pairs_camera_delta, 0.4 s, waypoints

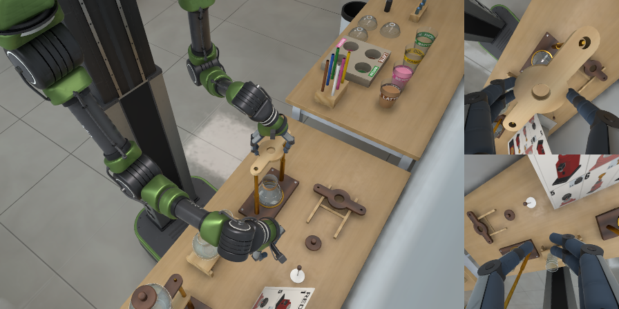R 99 256 1042, 16 48 86, -78 60 -19, 26, tips 0 -22 145, 12 21 147, -12 21 147. L 127 -17 1207, 5 60 80, 100 2 -8, 75, tips 0 46 145, 12 -46 147, -12 -47 146. Base. Camera 1286, -6 -59 -80

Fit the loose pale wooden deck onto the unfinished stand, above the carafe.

R: position x=+0 y=+0 z=+0 grip=+1 thumb thumb_x=+0 thumb_y=+0 thumb_z=+0 index index_x=+0 index_y=+0 index_z=+0 middle middle_x=+0 middle_y=+0 middle_z=+0 | L: position x=+6 y=+56 z=+75 grip=-15 thumb thumb_x=+0 thumb_y=-30 thumb_z=-5 index index_x=+0 index_y=+23 index_z=-2 middle middle_x=+0 middle_y=+25 middle_z=-2 | base forward=+0 left=+0 turn_left=+0.0
